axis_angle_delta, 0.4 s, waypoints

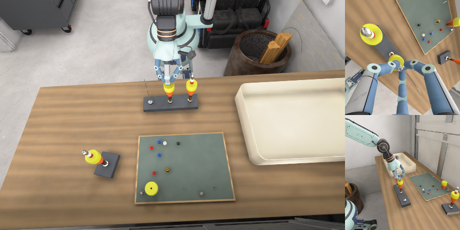R 433 -37 186, 34 -4 -94, 39 -90 18, 13, tips 0 -15 146, 11 6 146, -14 8 146. Base. Camera 842 -24 689, -46 -1 -89, 5 100 -4

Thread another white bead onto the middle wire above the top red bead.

position: 1.0 0.0 0.5; gripper: 1.1; thumb: 0.0 0.1 -0.1; index: 0.0 0.0 0.0; middle: 0.0 -0.1 0.0
base: 0.0 0.0 0.0
